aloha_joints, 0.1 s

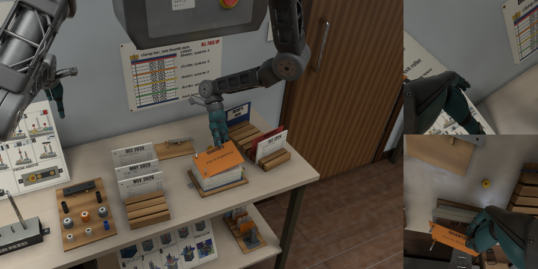R joints -8 20 -37 79 40 -98 52, 93 -146 109, -95 27 -15, 8 -25 -96, 3, tips 14 38 124, 23 56 125, 4 57 125, -10 43 56. L joints -54 35 13 134 18 -45 22, 284 348 295, 0 0 -100, -100 0 0, 96, tips 15 12 123, 21 -106 124, 4 -106 125, -13 -107 122. Torso joints 681. Base. Camera -777 295 915, 73 -31 -61, -39 -92 0
[-0.938, 0.602, 0.230, 2.344, 0.316, -0.788, 0.378, 1.00, 0.015, 0.012, 0.123, 0.021, -0.106, 0.124, 0.004, -0.106, 0.125, -0.013, -0.107, 0.122, -0.141, 0.354, -0.648, 1.374, 0.690, -1.702, 0.901, 0.03, 0.014, 0.038, 0.124, 0.023, 0.056, 0.125, 0.004, 0.057, 0.125, -0.010, 0.043, 0.056, 0.681, 0.000, 0.000, 0.000]

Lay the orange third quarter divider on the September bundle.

[-0.938, 0.603, 0.230, 2.344, 0.316, -0.788, 0.378, 1.00, 0.015, 0.012, 0.123, 0.021, -0.106, 0.124, 0.004, -0.106, 0.125, -0.013, -0.107, 0.122, -0.121, 0.347, -0.646, 1.357, 0.692, -1.709, 0.896, 0.13, 0.015, 0.033, 0.124, 0.024, 0.060, 0.125, 0.005, 0.061, 0.125, -0.010, 0.042, 0.061, 0.681, 0.000, 0.000, 0.000]
